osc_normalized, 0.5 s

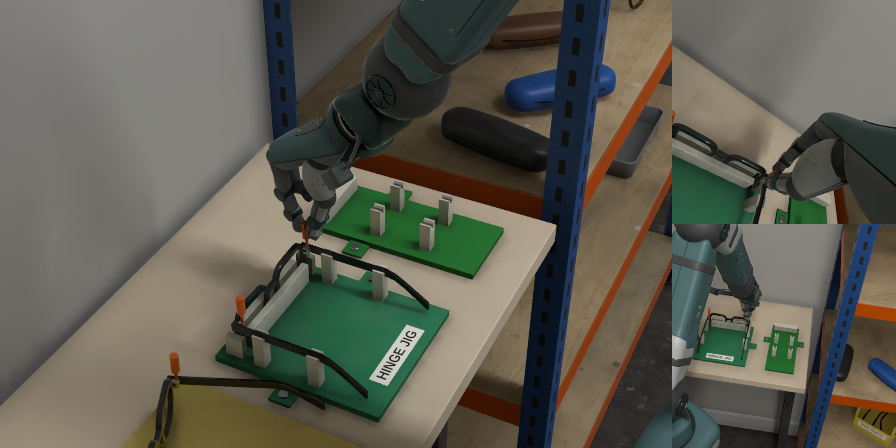R 587 91 78, 0 0 -100, 99 14 0, 0, tips 16 38 125, 17 56 126, 6 45 69. Camera -121 633 775, 61 -50 -62, -65 -76 -3

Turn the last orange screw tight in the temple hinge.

[0.000, 0.001, 0.000, 0.000, 0.000, 0.000, 0.99, -0.059, -0.014, -0.005, 0.050, 0.011, -0.004, 0.000, 0.000, 0.000]
